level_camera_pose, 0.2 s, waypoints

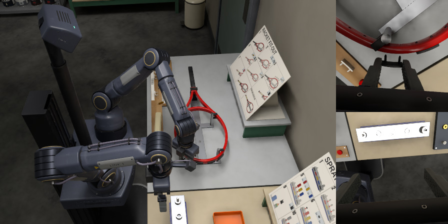R -43 886 512, 0 100 0, 5 0 -100, 110. L 44 1152 818, 0 100 0, 77 0 -63, 35. Base. Camera 1231, -2 72 70, 100 3 0
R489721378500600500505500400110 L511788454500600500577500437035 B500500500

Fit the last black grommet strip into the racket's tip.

L511788455500600500577500437001
